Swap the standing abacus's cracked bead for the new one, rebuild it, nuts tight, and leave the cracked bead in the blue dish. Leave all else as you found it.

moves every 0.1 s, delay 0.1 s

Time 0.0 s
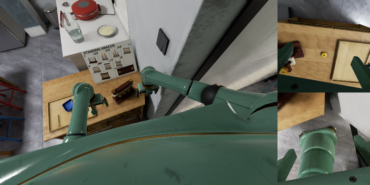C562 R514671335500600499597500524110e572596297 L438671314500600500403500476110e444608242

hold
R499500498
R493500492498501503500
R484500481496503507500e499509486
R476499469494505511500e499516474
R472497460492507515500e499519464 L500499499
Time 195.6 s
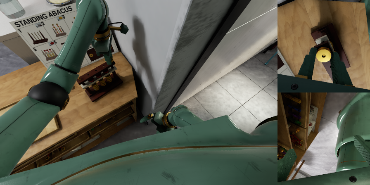C562 R515662281443582494574548453110e599599237 L468602347500600500500500400040e438573286

hold
L501500499500493500500e496497501
L501499499500473500500e483488505
L500499500500453500500
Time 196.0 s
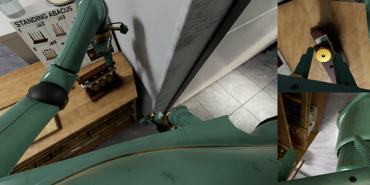C562 R515662281443582494574548453110e599599237 L468602347500600500504500400038e437573286

L500499500500444500500e482486506
L500499500500443500500e483485505
L500499500500442500500
L500499500500442499500
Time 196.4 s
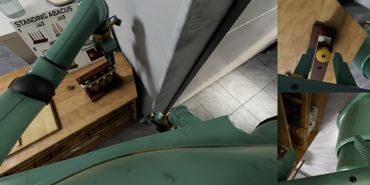C562 R515662281443582494574548453110e599599237 L469602347499600500570501429038e430567289

L500500499500442499500
L500499499500443500500
L500499500500443500500
L500499500500443500500
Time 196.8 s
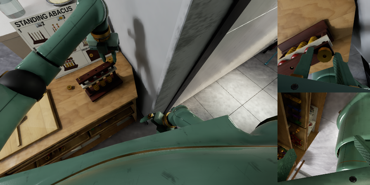C562 R515662281443582494574548453110e599599238 L468602347500600500600500505038e426563290

L500500499500443500500
L500499500500442500500e496494501
L500499500500443499500
L500499500499443499500
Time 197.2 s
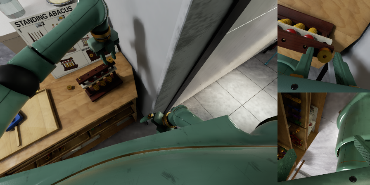C562 R515662281443582494574548453110e599599238 L468602347500600501564500577038e424560291

L500499499499442500500
L500500499500442500500
L500499500500443500500
L500499500500443500500
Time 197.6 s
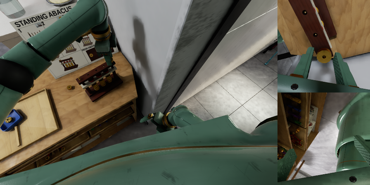C562 R515662281443582494574548453110e599599237 L469602347500600500485500599038e422556291

L500499500500443500500e498493501
L500500499500442499500
L500500499499443499500
L500499500499442500500
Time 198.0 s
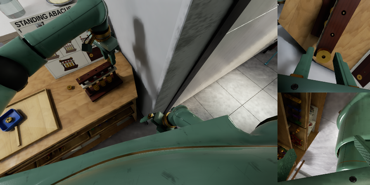C562 R515662281443582494574548453110e599599238 L468603347500600501417500556038e421553292

L500499500500442500500
L500499500500443500500
L500500499500443500500
L500499499500443500500
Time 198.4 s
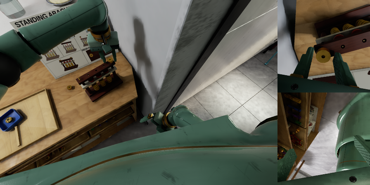C562 R515662281443582494574548453110e599599238 L468603347500600500403500477038e420548293

L500499500500443499500
L500499500500442499500
L500499500500443500500e499493501
L501499499500448500500e500490502
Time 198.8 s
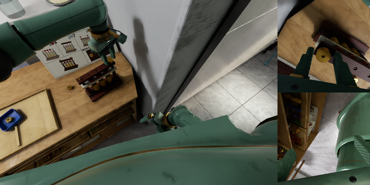C562 R515662281443582494574548453110e599599238 L468603347500600500453500412038e419544294

L503500498499460500500e503470504
L502499498500472499500e509445506
L500499500500477500500e518438504
L499498500500478500500e526443501
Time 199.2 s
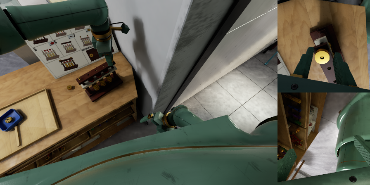C562 R515662281443582494574548453110e599599237 L469603346500600500511500401038e421531295

L499498501500480500500e528457499
L498498501501487500500e519473498
hold
hold
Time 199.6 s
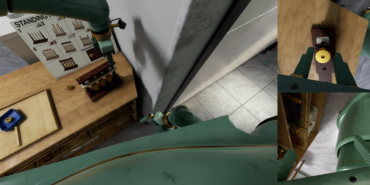C562 R515662281443582494574548453110e599599238 L469602347500600500537501407038e430513295

L500500500
hold
L500499499500500500462
hold
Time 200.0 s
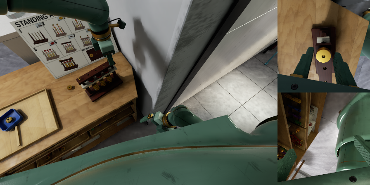C562 R515662281443582494574548453110e599599238 L468603347500600500538501407038e431513295

hold
hold
L500500499500504500500
L500500499500523500500
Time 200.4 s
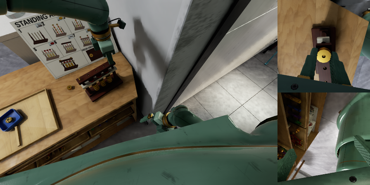C562 R515662281443582494574548453110e599599238 L469603347500600500538500407024e431513295

L499500500500544500500
L499500499500555500500
L499500499500557500500e484520500
L499500499500558500500
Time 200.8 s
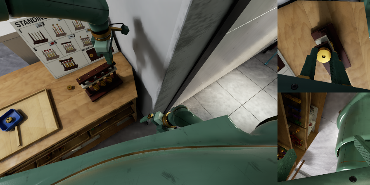C562 R515662281443582494574548453110e599599238 L469603347500600500487500401024e427517295

L499500500500558500500
L499500500500557500500
L499500499500557500500
L499500499500557500500
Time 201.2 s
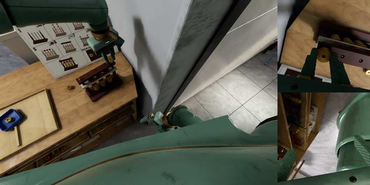C562 R515661281443582494574548453110e599598237 L469602347500600500417500444024e423525295

L499500499500558500500e494512498
L499500499500557500500
L499500499500557500500
L499500499500557500500
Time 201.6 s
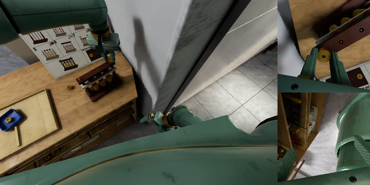C562 R515662281443582494574548453110e599599237 L469602347500600500403500524024e420531295

L499500499500557500500
L499500499500556500500
L500500499500557500500e498510498
L499500499500557500500
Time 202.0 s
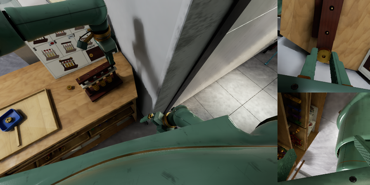C562 R515662281443582494574548453110e599599237 L469602347500600500452500588024e419537294

L499500499500557500500
L499500499501558500500
L499500499501557500500
L500500499500558500500
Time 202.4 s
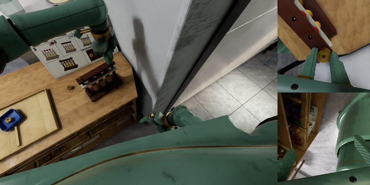C562 R515662281443582494574548453110e599599237 L468602347500600500532500595024e419541294

L500501498500557500500
L500501498500557500500
L499500499500557500500
L499500499500557500500
